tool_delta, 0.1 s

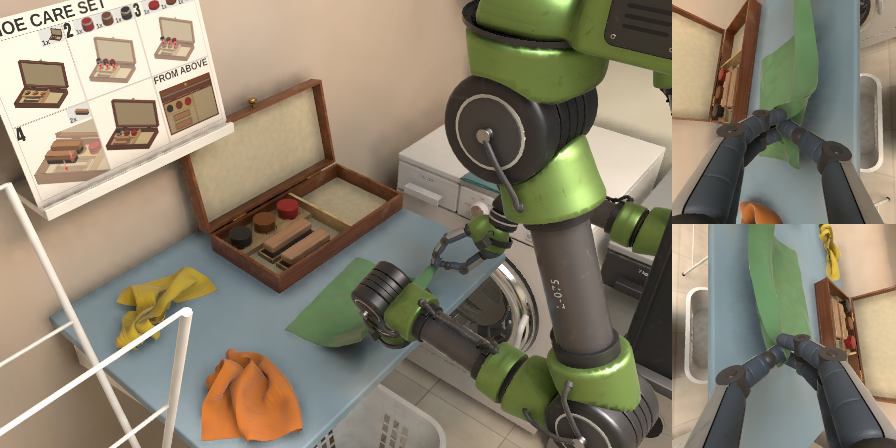R 206 844 1033, -80 59 3, -52 -73 45, 0, tips 0 -3 145, 12 1 145, -12 3 147. L 72 843 878, -14 59 79, 52 73 -45, 0, tips 0 3 145, 12 -6 147, -12 -7 146. Base. Camera 1815, 0 59 81, 100 1 0

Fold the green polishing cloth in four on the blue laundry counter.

R501496498501500501501t500529481i500479487m500473484 L501504498499500500500t500471480i500526486m500522488 B500500500
